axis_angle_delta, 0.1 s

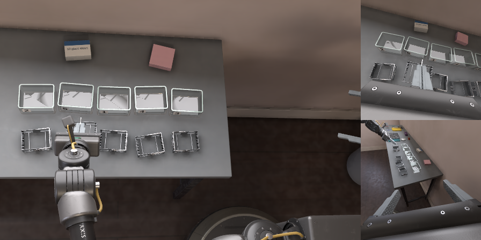R 407 -29 1117, 37 77 -51, 92 -26 28, 110. L 411 683 946, 70 0 -72, -1 -100 0, 1. Camera 50 610 2091, 32 -17 -93, -4 -99 17

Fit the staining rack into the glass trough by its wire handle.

right position: 0.0 0.0 0.0
left position: 3.1 -3.5 0.7; rotation: -0.45 0.69 -0.57 0.1; gripper: 0.0
